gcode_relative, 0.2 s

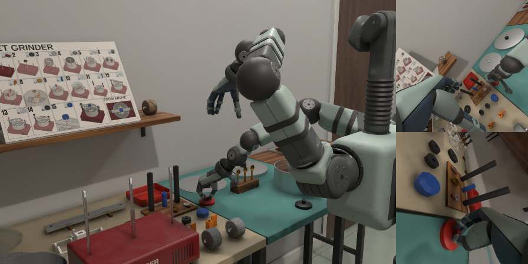R 586 136 24, 22 -13 -97, 71 70 7, 7, tips 12 29 104, 20 49 105, 5 50 105, -8 34 50. L 401 212 369, 0 0 -100, -100 0 0, 81, tips 13 10 103, 18 -89 104, 3 -89 105, -11 -90 102. Base. Camera -404 984 573, 75 -62 -23, -64 -77 -2

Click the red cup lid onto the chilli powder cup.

T1 G91 G1 X-0.1 Y0.3 Z11.2 A0.0 B0.0 C0.0 S0.0
T1 M100 (thumb) -0.7 1.1 -0.1
T1 M100 (ring) 0.0 0.1 -1.2
